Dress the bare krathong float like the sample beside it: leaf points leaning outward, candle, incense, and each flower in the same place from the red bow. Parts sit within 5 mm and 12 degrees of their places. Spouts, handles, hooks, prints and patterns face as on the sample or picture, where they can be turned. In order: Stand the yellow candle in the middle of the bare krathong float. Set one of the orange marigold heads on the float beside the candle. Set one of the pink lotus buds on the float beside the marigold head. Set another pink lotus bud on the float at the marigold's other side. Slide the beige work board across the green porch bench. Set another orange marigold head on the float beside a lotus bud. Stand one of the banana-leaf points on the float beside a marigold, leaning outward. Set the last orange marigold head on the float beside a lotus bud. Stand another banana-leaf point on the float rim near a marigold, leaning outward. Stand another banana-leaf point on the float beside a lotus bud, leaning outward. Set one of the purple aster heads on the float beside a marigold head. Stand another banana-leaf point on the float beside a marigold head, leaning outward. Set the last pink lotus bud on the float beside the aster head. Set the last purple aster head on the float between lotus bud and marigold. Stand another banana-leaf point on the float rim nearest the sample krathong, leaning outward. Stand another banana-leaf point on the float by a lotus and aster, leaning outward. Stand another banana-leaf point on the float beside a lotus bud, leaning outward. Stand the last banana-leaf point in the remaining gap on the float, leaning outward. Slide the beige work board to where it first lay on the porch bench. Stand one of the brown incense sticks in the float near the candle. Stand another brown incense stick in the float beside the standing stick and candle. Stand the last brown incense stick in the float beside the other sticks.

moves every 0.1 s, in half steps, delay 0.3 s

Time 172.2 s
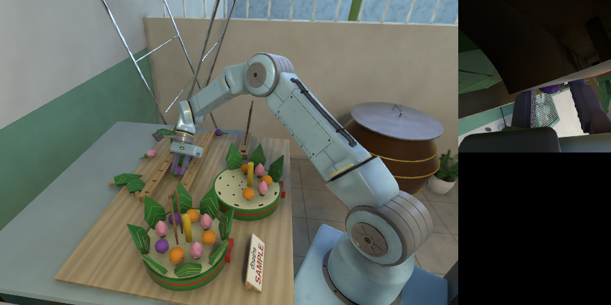C534 R458632416476575438584484448031e526550408

R500502498
hold
hold
R498502500500500500494
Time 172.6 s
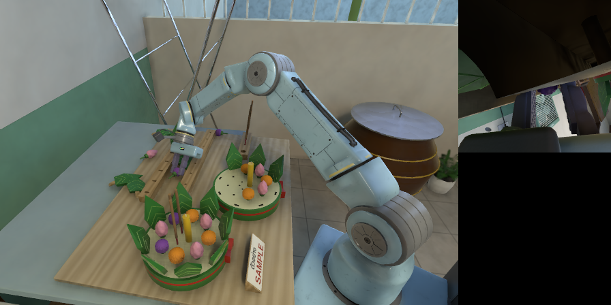C534 R458632415476575438584484448022e526549408

hold
R498496500
R498478500
R502462498500502498500
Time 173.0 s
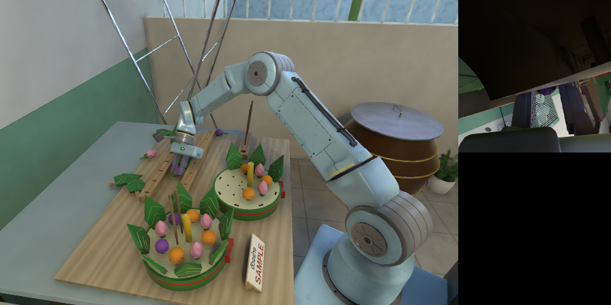C534 R458632415476574438584484448021e526549408

R508456497499506490506
R515462491498510478500
R526466484497516466500
R536470477498522458500
